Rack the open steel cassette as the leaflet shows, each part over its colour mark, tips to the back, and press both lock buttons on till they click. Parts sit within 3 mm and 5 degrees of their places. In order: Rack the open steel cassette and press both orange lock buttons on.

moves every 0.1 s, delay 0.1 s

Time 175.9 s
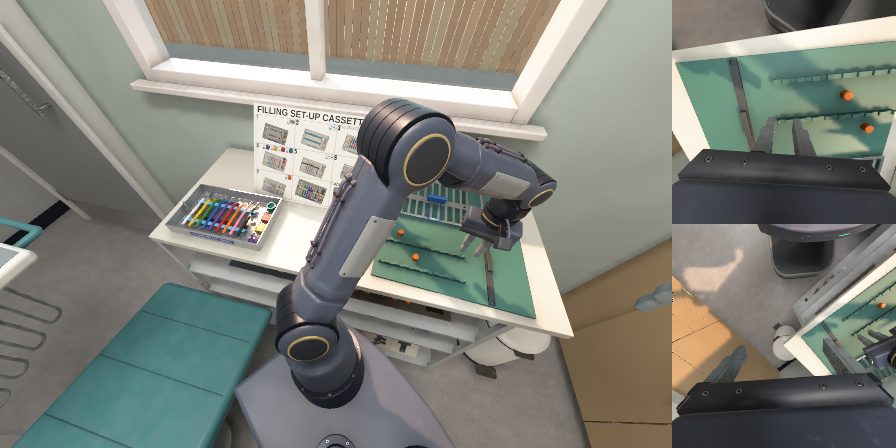C551 R611581269500600500438500579110e576535200 L590635335499600500410499543024e522544316 E552552

L536514495500491499500
L520513497500495499500
L508511499500498499500
L502506501
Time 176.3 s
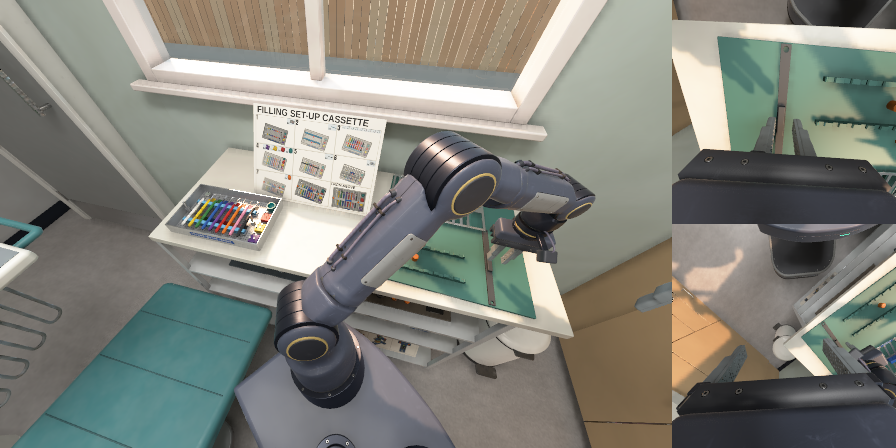C551 R611581269500600500438500579110e576535200 L606641333499600500405499530024e536553314 E552552

hold
hold
hold
L499505499
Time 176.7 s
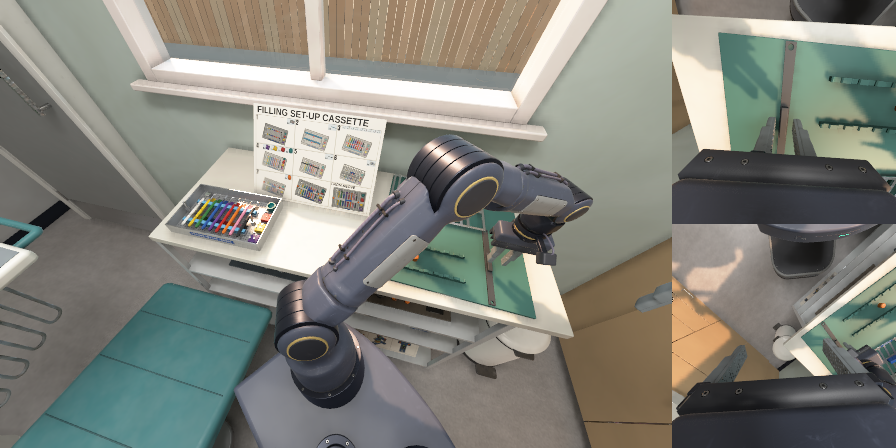C551 R611581269500600500438500579110e576535200 L607643333500600500404500529024e537554314 E552552

L499512499
L499517500
L499517500
L499513500
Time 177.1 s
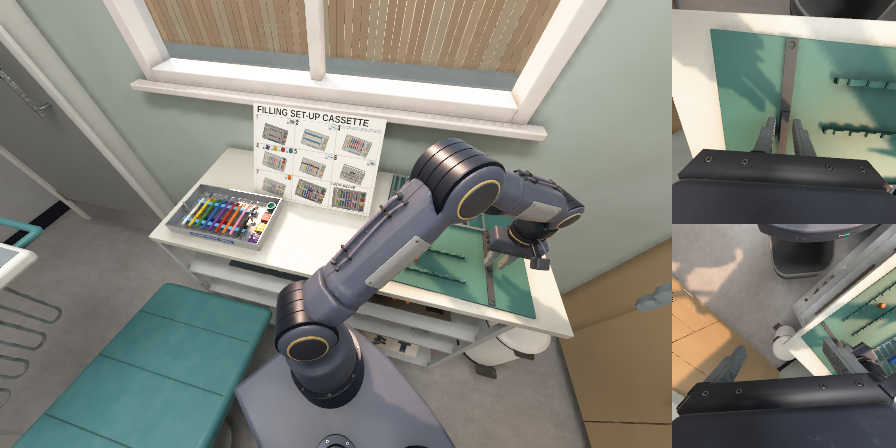C551 R611581269500600500438500579110e576535200 L607648333500600500404500529024e539555314 E552552

L499509500501500500482
L499504500
hold
hold
